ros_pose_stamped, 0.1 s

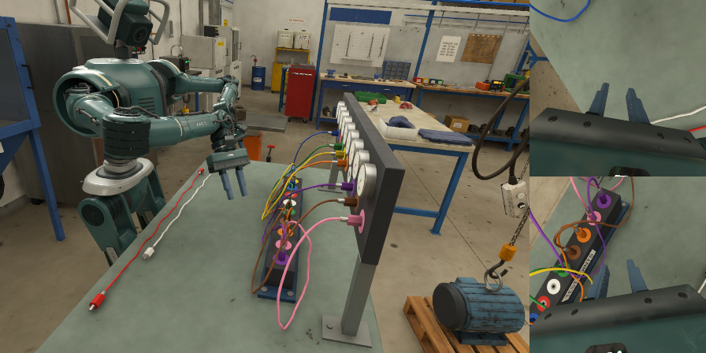R 471 -234 153, 39 -41 -83, -74 -67 -2, 32. L 383 196 91, 33 15 -93, -66 -67 -34, 32. Base. Camera 633 -965 562, -11 90 -42, 99 15 7
right_pose: {position: {x: 0.4707, y: -0.2336, z: 0.1533}, orientation: {x: 0.872, y: -0.391, z: 0.274, w: 0.110}}
right_gripper: {position: 0.0320}
left_pose: {position: {x: 0.3830, y: 0.1961, z: 0.0912}, orientation: {x: -0.904, y: 0.386, z: -0.126, w: 0.135}}
left_gripper: {position: 0.0319}
base: {forward: 0.0000, left: 0.0000, turn_left: 0.000}

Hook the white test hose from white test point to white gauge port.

right_pose: {position: {x: 0.4215, y: -0.2673, z: 0.1254}, orientation: {x: 0.839, y: -0.463, z: 0.250, w: 0.140}}
left_pose: {position: {x: 0.3593, y: 0.2353, z: 0.0775}, orientation: {x: -0.874, y: 0.460, z: -0.045, w: 0.150}}
base: {forward: 0.0001, left: 0.0000, turn_left: 0.000}
